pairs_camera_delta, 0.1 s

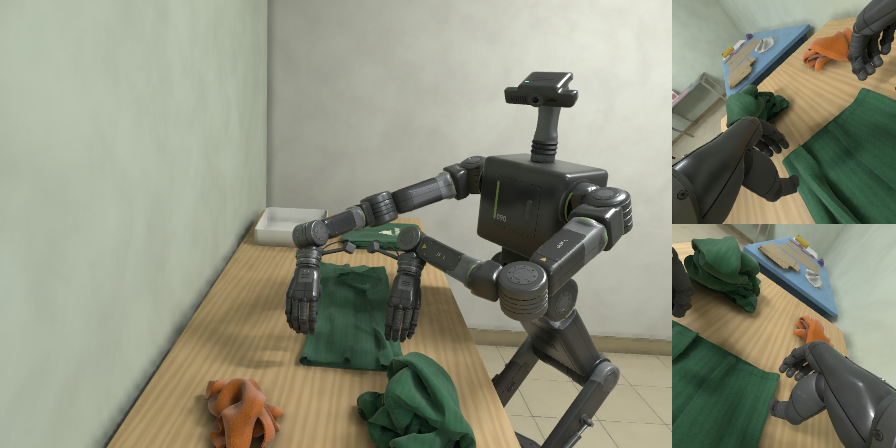R -59 244 1226, 2 97 26, -13 26 -96, 42, tips 15 18 124, 21 75 125, 4 75 125, -13 76 122, -27 78 109. L 136 256 1217, -11 95 28, 23 -25 94, 42, tips 15 -18 124, 21 -75 125, 4 -75 125, -13 -77 122, -28 -78 109. Base. Camera 678, 5 -96 -29

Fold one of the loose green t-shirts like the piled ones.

R: position x=+0 y=+0 z=+0 rotation rx=-0.1 ry=+0.0 rz=+0.1 grip=-1 thumb thumb_x=+1 thumb_y=-1 thumb_z=+0 middle middle_x=+0 middle_y=+0 middle_z=+0 ring ring_x=+0 ring_y=+1 ring_z=+0 little little_x=+0 little_y=+1 little_z=+0 | L: position x=+0 y=+0 z=+0 rotation rx=-0.1 ry=+0.0 rz=+0.0 thumb thumb_x=+0 thumb_y=+0 thumb_z=+0 index index_x=+0 index_y=+0 index_z=+0 middle middle_x=+0 middle_y=+0 middle_z=+0 ring ring_x=+0 ring_y=+0 ring_z=+0 little little_x=+0 little_y=+0 little_z=+0 | base forward=+2 left=-1 turn_left=+0.7
